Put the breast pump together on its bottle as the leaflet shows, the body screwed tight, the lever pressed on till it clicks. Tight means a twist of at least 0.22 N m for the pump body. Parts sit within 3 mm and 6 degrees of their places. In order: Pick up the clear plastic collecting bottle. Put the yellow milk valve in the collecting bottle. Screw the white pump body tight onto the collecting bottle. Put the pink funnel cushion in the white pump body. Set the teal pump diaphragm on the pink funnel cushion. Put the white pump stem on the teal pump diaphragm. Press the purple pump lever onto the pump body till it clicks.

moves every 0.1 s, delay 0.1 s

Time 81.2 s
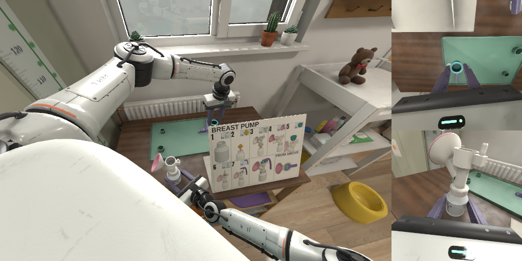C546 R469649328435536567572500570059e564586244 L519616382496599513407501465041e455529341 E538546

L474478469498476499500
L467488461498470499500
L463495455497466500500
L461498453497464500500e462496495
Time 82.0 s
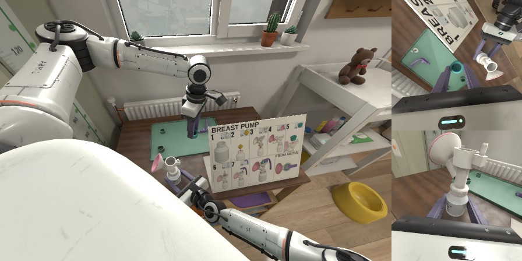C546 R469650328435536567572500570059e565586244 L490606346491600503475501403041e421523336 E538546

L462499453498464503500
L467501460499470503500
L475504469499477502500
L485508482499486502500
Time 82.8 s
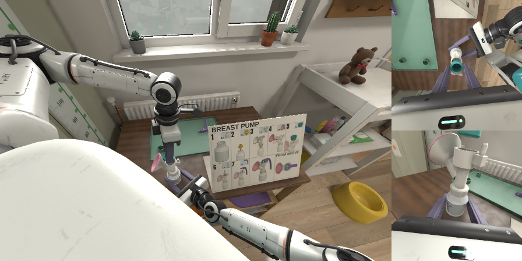C546 R469649328435536567572500570059e565586244 L472609324488599496533500405041e406528330 E538546

hold
hold
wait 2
L501504501
L501507501
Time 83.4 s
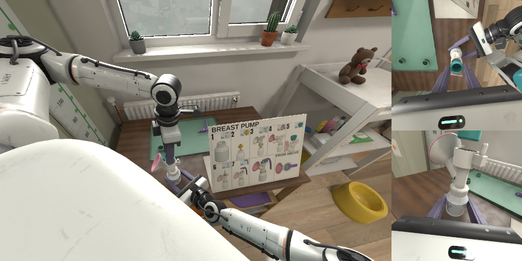C546 R469649328435536567572500570059e565586244 L472609324488599496532500405041e407528330 E538546

L501509500
L500510500e505498502
Re499498501 L500511500e503499502
L500510501
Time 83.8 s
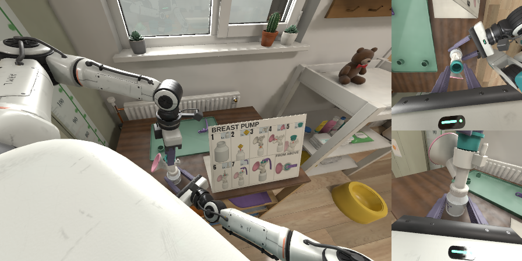C546 R469650328435536567572500570059e564586244 L472613324487599496532500405041e408529331 E538546

L500507500
L500504500
hold
hold
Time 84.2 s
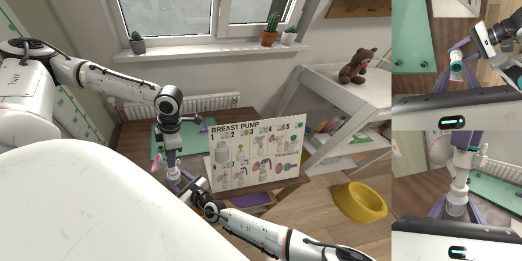C546 R469649328435536567572500570059e564585245 L472617324488599496532500405041e408529331 E538546

hold
L500500501500500500513
hold
L500500500
hold
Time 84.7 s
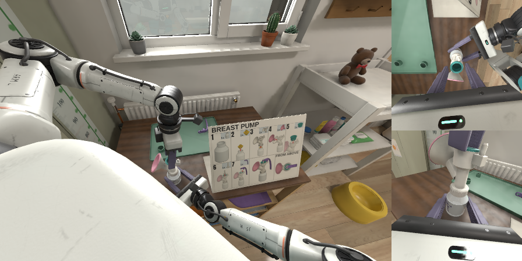C546 R469650328435536567572500570059e564585245 L472617324488599496532500405054e408529331 E538546

hold
hold
L500497500
L500493500
L500486501
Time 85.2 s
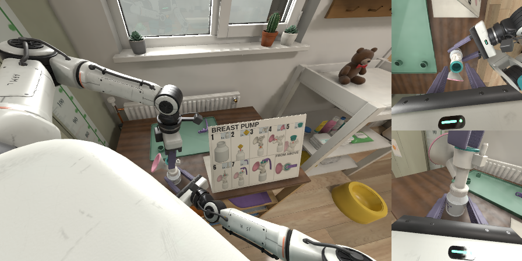C546 R469649328435536567572500570059e564585245 L472615324488599496532500405054e408529331 E538546

L502482503
L507485510501499499500
L514490519502499497497
L523498531503498494500
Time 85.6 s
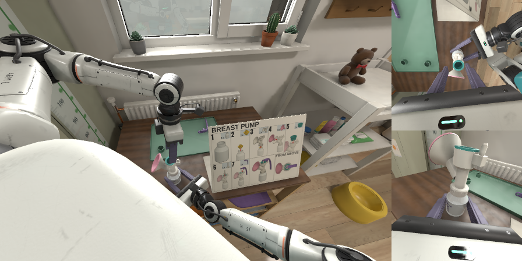C546 R469649328435536567572500570059e564585245 L474609327489599497533501406054e408528331 E538546

L531505541504498492500e514495507
L535508547504498491495
L537509549505498490490
L537510549505497490500
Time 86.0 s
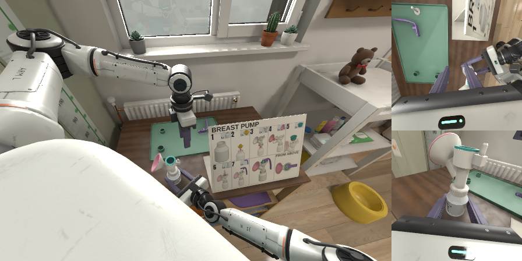C546 R469649328435536567572500570059e564585245 L488611345501600502536501407041e414526334 E538546

L537509550505497490495
L537509550505497490500e525504509
L537510550505498490495e526504508
L537510550505498490500e526508507
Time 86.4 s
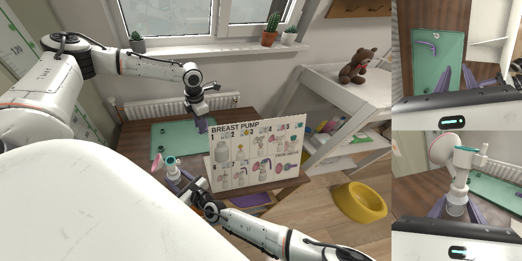C546 R469650328435536567572500570059e564585245 L505615367515599508540501409031e425528338 E538546

L536509550505497490500e529512507
L536509550505497490500e529515505
L535511548505498490500e532517505
L530517541504498491500
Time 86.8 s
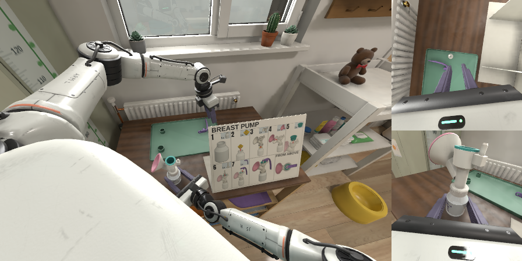C546 R469649328435536567572500570059e564585245 L523620391530594515544500410031e442535342 E538546

L524524532504498493500
L513533519503499496500
L505538508
L501531503
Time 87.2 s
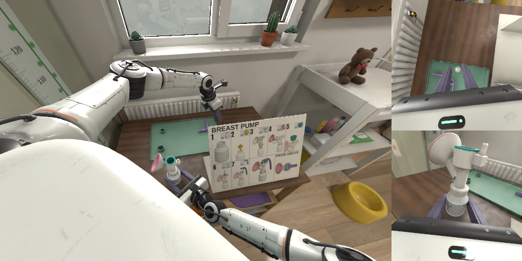C546 R469650328435536567572500570059e564585245 L529631400535592518545500411031e451543341 E538546

L500520501
L500509501
L500504500
hold
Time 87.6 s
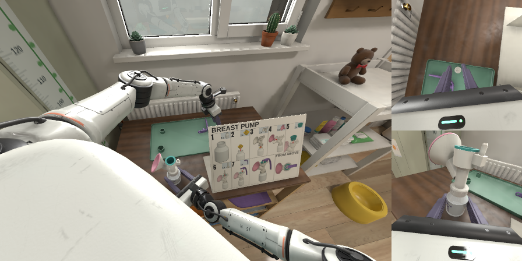C546 R469650328435536567572500570059e564585245 L529638401536592519546500411031e454550340 E538546

hold
hold
L499502501
L499505501
L500511500
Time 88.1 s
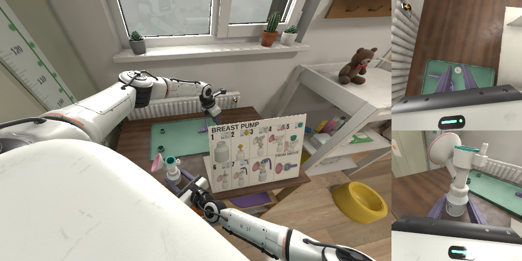C546 R469650328435536567572500570059e564585245 L529639401536592519546501411031e455550340 E538546

L501515499
L501517499
L500516500
L499513500500499499500
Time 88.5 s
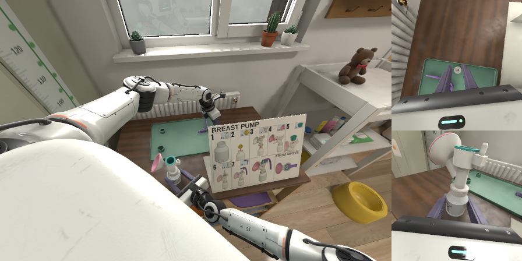C546 R469650328435536567572500570059e564585245 L529646401536592519546500411031e457555339 E538546

L500507500
L500503500500500500500
hold
hold
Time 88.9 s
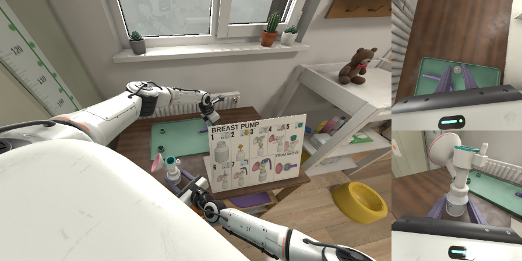C546 R469650328435536567572500570059e564585245 L529648401536591519546500411031e458556338 E538546

L500500500500500500475
hold
hold
hold
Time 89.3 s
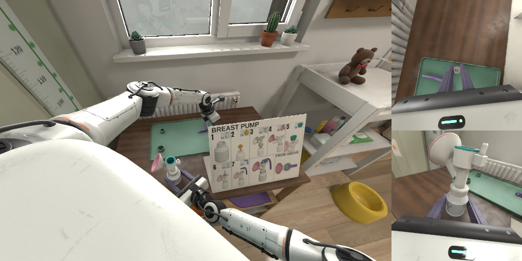C546 R469650328435536567572500570059e564585245 L529648400536591519546500411008e458556338 E538546

hold
hold
L500500501500500500497
hold
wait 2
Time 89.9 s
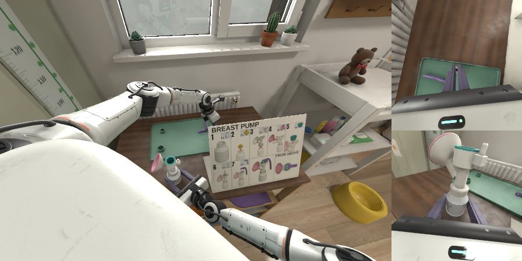C546 R469650328435536567572500570059e564585245 L529648401536591519546500411007e458556338 E538546

L500496500
L500490500e496489503
L499482499
L498476497500502501500
L492474490501509504500
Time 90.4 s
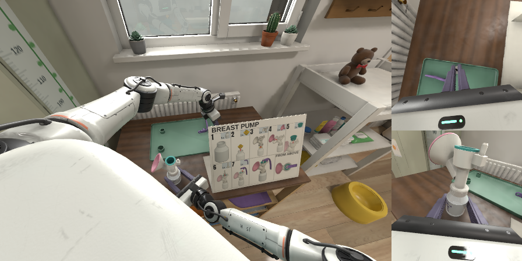C546 R469649328435536567572500570059e564585245 L529642400536591519546500411007e454550340 E538546

L486475481502517507500
L479478471502527510500
L473481463502535512500e474479502
L470482459502538513500e474479500
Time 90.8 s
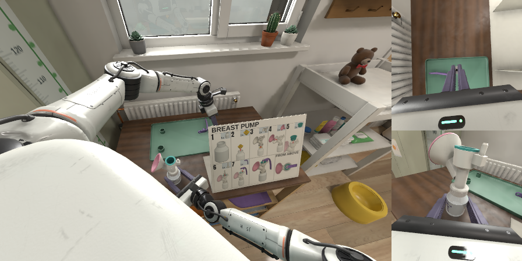C546 R469649328435536567572500570059e564585245 L523633392531594513522507403007e446543341 E538546

L468483457501540512500e475483499
L468483456499542511500
L468483456497542510500
L468482457495542508500
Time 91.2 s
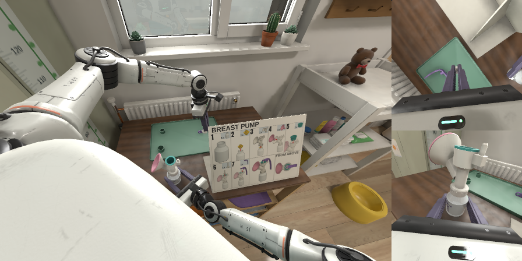C546 R469649328435536567572500570059e564585245 L510625374518598501461508408007e434535341 E538546

L468482457494542507500e481490495
L468481456493542506500e483491495
L469481456492542504500e484495495
L469481457490542503500e483495494
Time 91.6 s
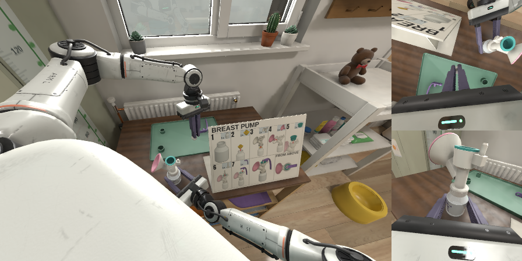C546 R469649328435536567572500570059e564585245 L496616355504599487414497449007e424531338 E538546

L468481457488541502500e484495494
L468481457487541500500
L469481458486540499500
L473485463486534499500
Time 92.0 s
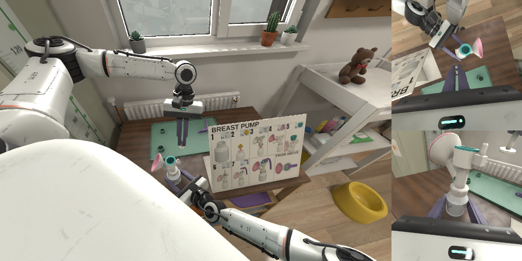C546 R469649328435536567572500570059e564585245 L482608336490596475401492511007e416530335 E538546

L479491471488527499500
L486501482492516499500
L494507492496507500500
L499508498
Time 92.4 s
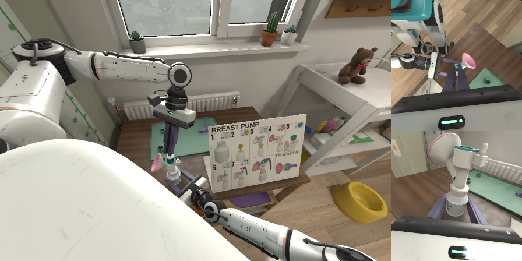C546 R469649328435536567572500570059e564585245 L472604323480592466413499550007e412531334 E538546

L500506500499500500500
L500503500
hold
hold
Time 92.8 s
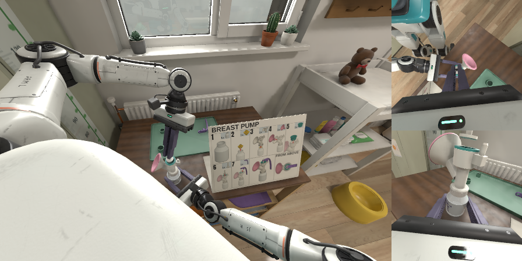C546 R469649328435536567572500570059e564585245 L472606322479591465414500551007e413532334 E538546

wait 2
L500501500
L500503500
L500506500
L500508501
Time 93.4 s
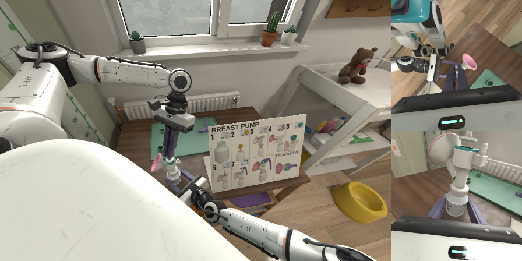C546 R469649328435536567572500570059e564585245 L472607322479591465414500551007e413532334 E538546

L500509501
L500509500
L500509500e503499501
L500508501
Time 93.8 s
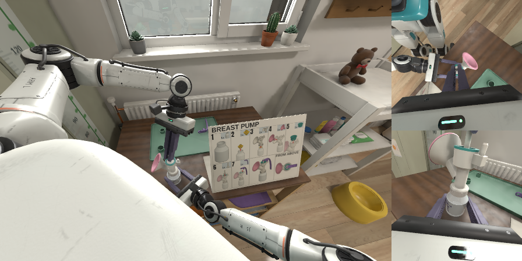C546 R469649328435536567572500570059e564585245 L472611322479591465414500551007e414533334 E538546

L501506501
L500504500
hold
hold
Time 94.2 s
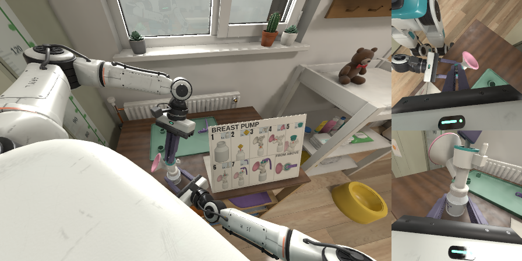C546 R469649328435536567572500570059e564585245 L472614322479591465414500551007e414533335 E538546

L500500500500500500514
hold
hold
hold
hold
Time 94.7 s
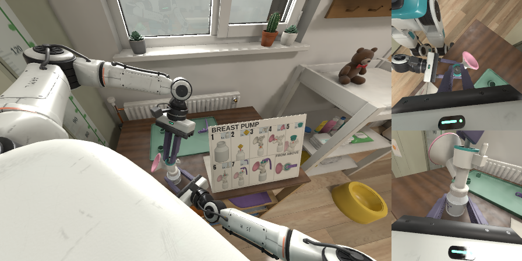C546 R469649328435536567572500570059e564585245 L472614322479591465414500551021e414533335 E538546

hold
L500497500
L500492501
L500486501
L501482503501499500500
L506485513505498500500
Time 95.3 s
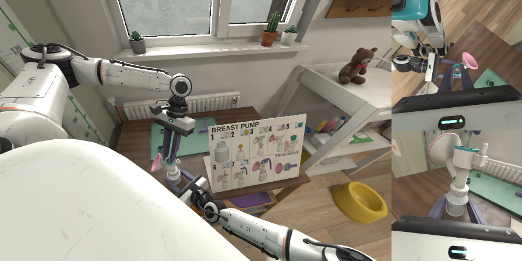C546 R469649328435536567572500570059e564585245 L472610323479591465414500551021e414532334 E538546

L512491525508496500500
L519500540512494500500
L524506552516492500503e524494509
L527509557518491499500e527493509
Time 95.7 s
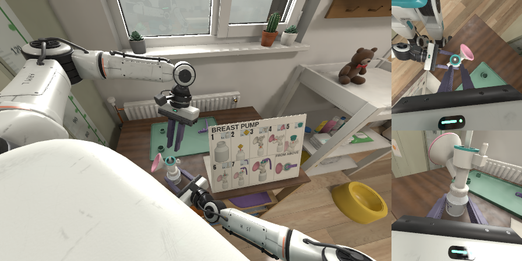C546 R469649328435536567572500570059e564585245 L477606334481595475411494546021e417530336 E538546

L528510559519491498505e526497508
L528511560519490497500e525500507
L529511560519490496500e525501506
L529510560520491495500e525502505
